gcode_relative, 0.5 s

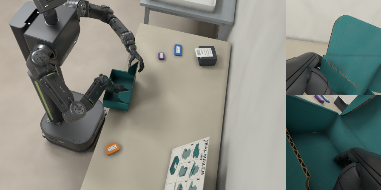R 411 -1 813, 2 1 -100, 85 53 3, 81, tips 13 -8 103, 18 88 105, 4 89 105, -11 90 102, -24 88 86. L 476 99 977, 4 -85 -53, -100 -5 0, 48, tips 11 -9 104, 17 -69 106, 3 -70 106, -11 -71 102, -23 -72 93. Base. Camera 795 -928 2373, -13 52 -84, 95 32 6

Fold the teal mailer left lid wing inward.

T1 G91 G1 X0.1 Y-0.3 Z-0.1
T1 M100 (thumb) -0.6 1.1 -0.2
T1 M100 (middle) -1.0 0.3 -0.5
T2 G91 G1 X2.6 Y-5.4 Z-0.1 A0.0 B0.0 C0.3 S38.8
T2 M100 (thumb) 0.1 -10.9 0.5
T2 M100 (index) 0.0 4.1 -0.7
T2 M100 (middle) 0.1 1.8 -0.4
T2 M100 (ring) 0.0 5.3 0.0
T2 M100 (little) 0.0 8.0 0.1
